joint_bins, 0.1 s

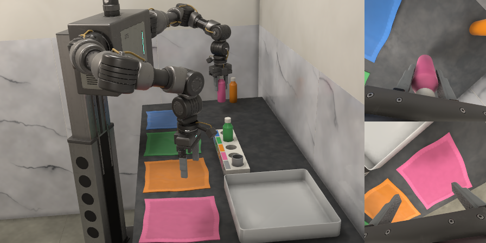R joints 97 50 -113 113 -72 -3 152, 460 -347 184, 0 0 -100, 0 -100 0, 110. L joints 83 87 -102 110 -72 -7 -114, 330 567 147, 1 1 -100, 72 69 1, 43. Torso joints 836. Base. Camera 879 -1537 855, -32 87 -38, 94 32 -5

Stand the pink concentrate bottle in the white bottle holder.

128 128 128 128 128 128 128 255 141 117 114 134 129 126 141 93 128 128 128 128
